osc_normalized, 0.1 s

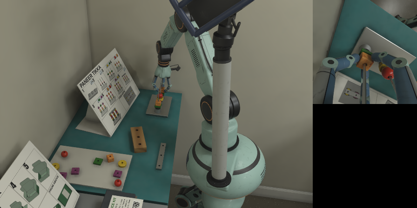R 347 -338 80, 0 0 -100, -23 97 0, 30, tips 0 -21 146, 21 12 146, -20 12 146. Base. Camera -152 996 978, 30 -76 -58, -92 -39 4

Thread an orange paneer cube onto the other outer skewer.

[0.000, 0.000, 0.000, 0.000, 0.000, 0.000, 0.47, 0.000, -0.016, 0.000, 0.010, 0.002, 0.001, -0.010, 0.008, 0.001, 0.000, 0.000, 0.000]
